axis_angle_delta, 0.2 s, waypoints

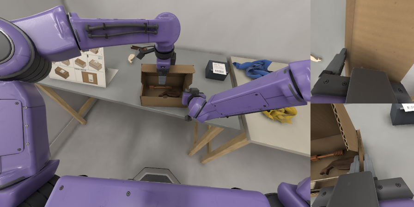R 536 -143 70, 88 1 -47, 1 -100 -1, 13. L 543 -1 173, 27 0 -96, -96 0 -27, 78. Base. Head 4 53. Camera 123 5 499, 60 4 -80, 7 -100 0

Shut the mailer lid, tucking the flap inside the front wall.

right position: 0.2 -0.1 0.0; rotation: -0.33 -0.58 -0.75 0.7; gripper: 0.0
left position: 0.1 0.1 -0.8; rotation: 0.12 0.99 -0.08 1.4; gripper: 6.7
base: 0.0 0.0 0.0
